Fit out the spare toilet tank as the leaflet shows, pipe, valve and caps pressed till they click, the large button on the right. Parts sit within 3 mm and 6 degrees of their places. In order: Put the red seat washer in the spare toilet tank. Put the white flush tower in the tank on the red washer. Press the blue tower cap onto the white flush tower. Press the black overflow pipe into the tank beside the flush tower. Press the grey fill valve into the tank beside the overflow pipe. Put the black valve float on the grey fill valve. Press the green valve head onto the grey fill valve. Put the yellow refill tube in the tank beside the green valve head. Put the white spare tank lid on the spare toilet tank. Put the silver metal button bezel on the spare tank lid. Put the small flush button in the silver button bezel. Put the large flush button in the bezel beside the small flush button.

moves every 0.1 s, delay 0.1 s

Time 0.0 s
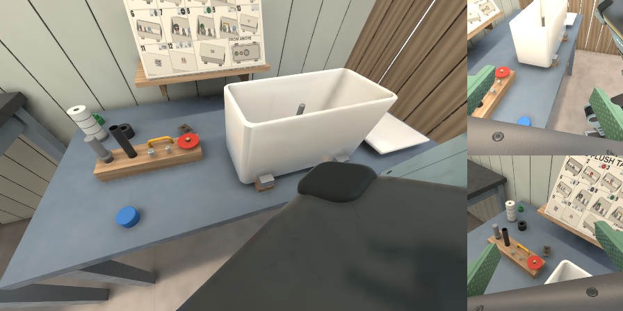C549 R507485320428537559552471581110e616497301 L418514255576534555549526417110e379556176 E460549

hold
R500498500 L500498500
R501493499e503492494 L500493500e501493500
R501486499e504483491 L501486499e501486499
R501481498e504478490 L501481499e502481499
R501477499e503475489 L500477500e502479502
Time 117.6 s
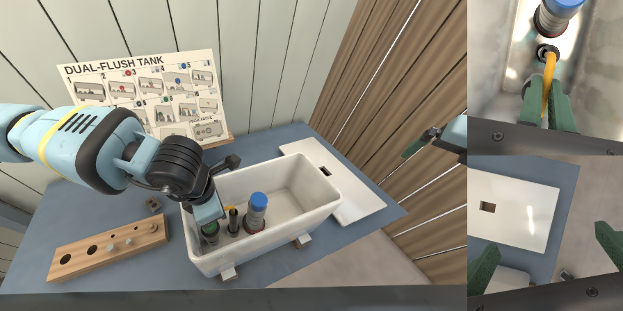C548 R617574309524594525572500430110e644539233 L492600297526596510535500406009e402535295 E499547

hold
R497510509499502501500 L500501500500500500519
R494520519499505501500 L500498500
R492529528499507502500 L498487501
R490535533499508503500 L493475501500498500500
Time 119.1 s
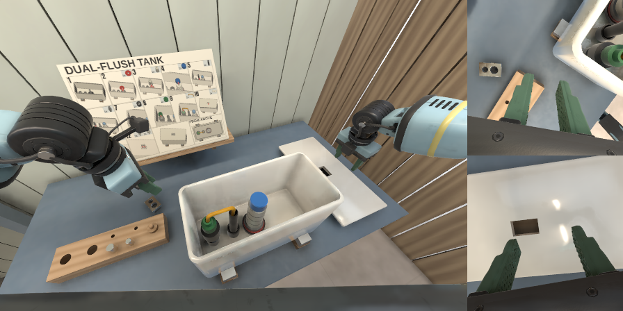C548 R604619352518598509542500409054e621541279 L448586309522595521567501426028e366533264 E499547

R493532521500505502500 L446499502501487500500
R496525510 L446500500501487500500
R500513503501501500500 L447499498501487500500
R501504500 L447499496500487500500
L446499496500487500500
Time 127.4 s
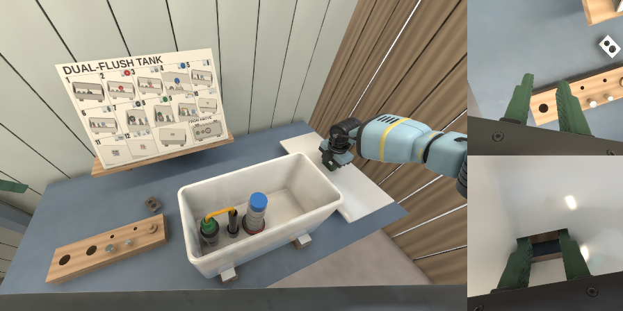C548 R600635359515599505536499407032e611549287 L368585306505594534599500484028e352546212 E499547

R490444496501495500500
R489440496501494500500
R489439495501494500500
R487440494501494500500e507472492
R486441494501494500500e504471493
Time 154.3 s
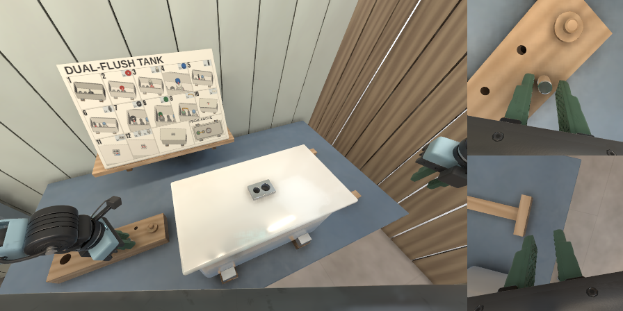C548 R617585308524594525572500430022e645542229 L419636291515597518578500437020e355549240 E499547

hold
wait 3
L500487500
L500474500
L499467501500501500500
L498464503
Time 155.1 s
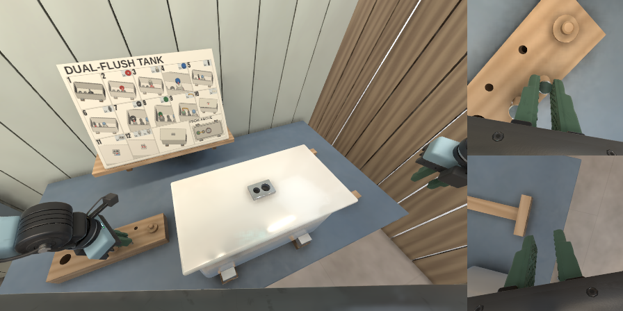C548 R617585308524594525572500430022e645542229 L419631291515597518578500437014e354548237 E499547

L496459509500503500500
L495454514500504500500
L497451516500505500500
L501450516500506500500
L508451514500506500500e502485517
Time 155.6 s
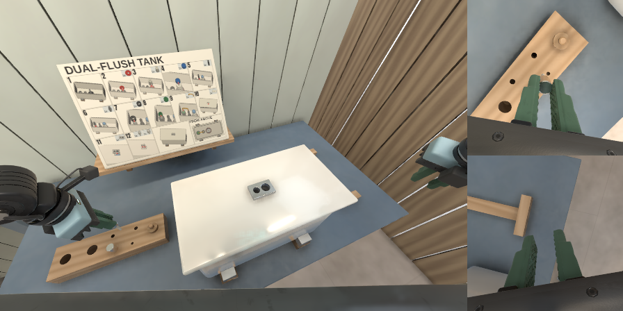C548 R617585308524594525572500430022e645542229 L417607296517597518574500432014e353544233 E499547

L516453511500505500500
L527458507500504500500
L536464503499504500500
L542470498500503500500
L546477494500503500500e517476536
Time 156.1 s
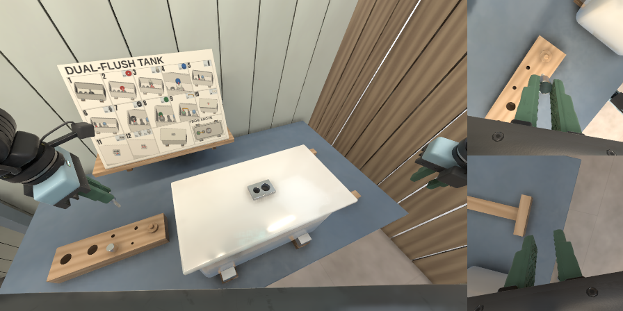C548 R617586308524594525572500430022e645542230 L429583301518597516567500426014e357535246 E499547

L549483493500503500500e523475540
L551487495500504500500e527477542
L552490499500505499500e533478542
L552490502500506499500e538479541
L552491504500508500500e541481539
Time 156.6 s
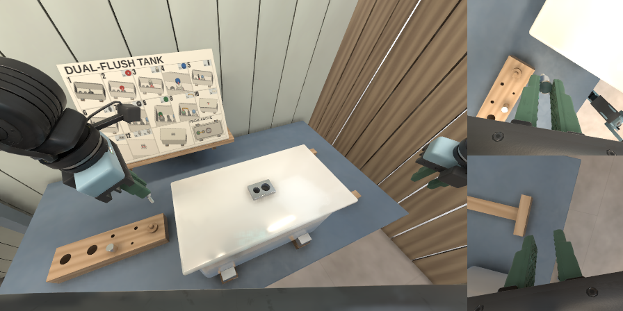C548 R617585308524594525572500430022e645542229 L459573298519597515561500420014e376519272 E499547

L553492505500508499500e544485536
L552493507500508499500e545489532
L552493508501509499500e547490528
L552493508501509500500e547490524
L552493508501508500500
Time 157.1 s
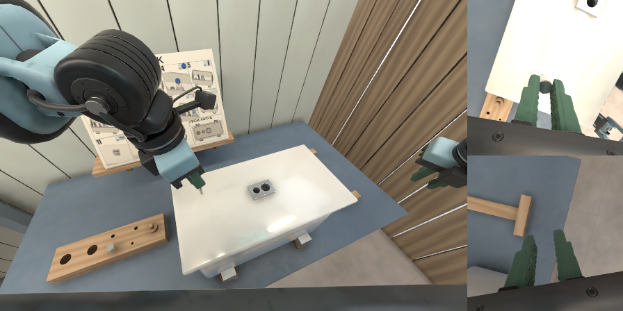C548 R617586308524594524572500430022e645542230 L485569300521597512548500413014e396514287 E499547

L551493508500508499500
L548496507500508499500
L533505505501506499500
L517514503501503500500
L505511501
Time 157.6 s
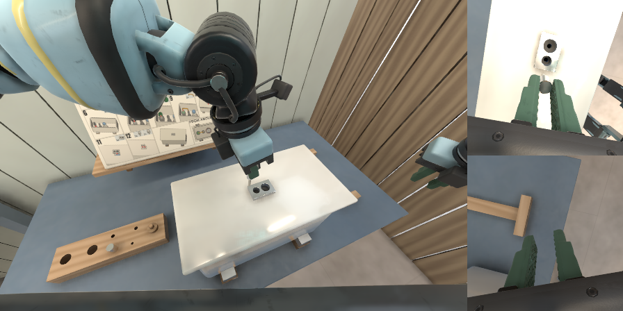C548 R617586308524594525572500430022e645542230 L510567303522597509535500406014e420513296 E499547

L500504500
L499501500500500499500
hold
hold
L505503501
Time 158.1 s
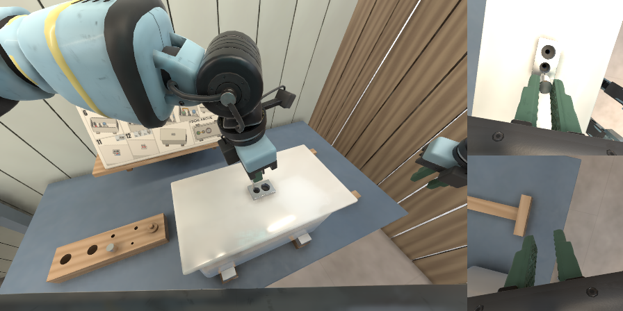C548 R617586308524594525572500430022e645542230 L512570304523597509535500406014e422514297 E499547

L510507503499500501500
L508510502
L503512501e504501501
L499518500
L499522500
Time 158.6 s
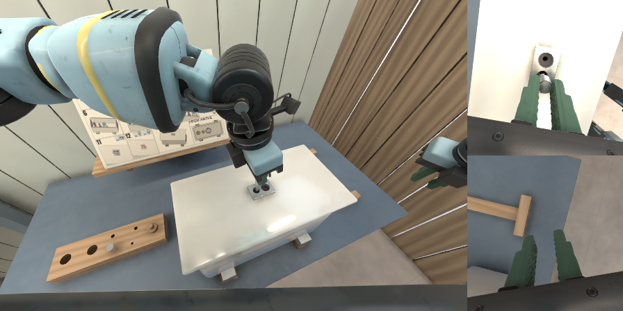C548 R617586308524594525572500430022e645542230 L515575305522597508535500406014e425516298 E499547

L499523500
L500519500
L500515499
L500510499
L500505500
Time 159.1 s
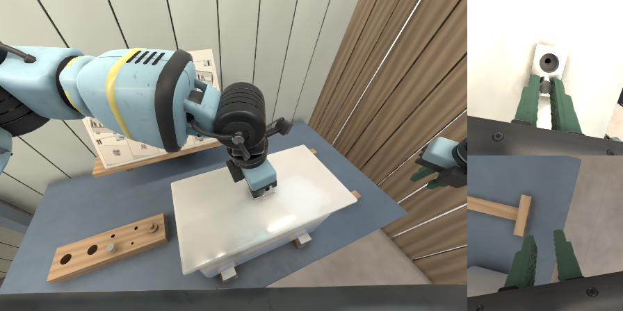C548 R617586308524594525572500430022e645542230 L514585304522597508535500406014e426521299 E499547

hold
hold
L500502500500500500516
hold
hold
hold
